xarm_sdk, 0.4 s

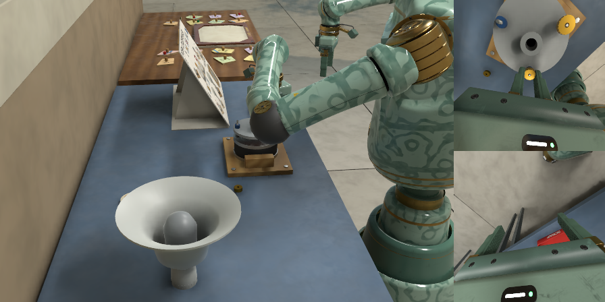R 352 -433 136, 0 0 -100, 0 100 0, 110. L 416 68 120, 0 0 -100, -71 -70 0, 19. Base. Camera 86 1215 688, 32 -82 -47, -93 -36 -1
right.set_servo_cartesian([352.2, -433.4, 135.8, 179.8, -0.1, -179.7])
right.set_gripper_position(850)
left.set_servo_cartesian([416.3, 67.5, 120.3, -179.9, -0.2, -45.2])
left.set_gripper_position(150)
base.move(0.0, 0.0, 0.0)

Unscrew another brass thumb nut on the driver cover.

right.set_servo_cartesian([352.8, -433.5, 135.9, 179.8, -0.2, -179.7])
left.set_servo_cartesian([418.4, 69.0, 122.0, -179.8, -0.1, 10.6])
left.set_gripper_position(3)
